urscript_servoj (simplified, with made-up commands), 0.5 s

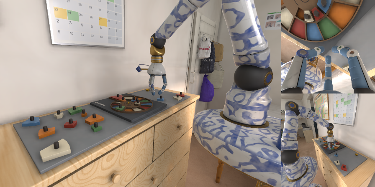R joints -64 26 -64 117 29 55 65, 437 72 80, 0 0 -100, 16 -99 0, 24, tips 0 -20 146, 17 10 146, -17 10 147. Torso joints 536. Base. Camera 26 662 266, 63 -73 -27, -75 -66 2
servoj([-1.1135, 0.4471, -1.1179, 2.0439, 0.5010, 0.9559, 1.1367])
rq_move(212)
set_thumb([0.000, -0.020, 0.146])
set_index([0.017, 0.010, 0.146])
set_middle([-0.017, 0.010, 0.147])
set_torso([0.536])
set_base([0.000, 0.000, 0.0000])

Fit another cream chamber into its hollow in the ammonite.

servoj([-0.8527, 0.3381, -1.1697, 2.1578, 0.4048, 0.8871, 0.8337])
rq_move(211)
set_thumb([0.000, -0.021, 0.147])
set_index([0.018, 0.010, 0.147])
set_middle([-0.018, 0.011, 0.147])
set_base([0.000, 0.000, -0.0002])
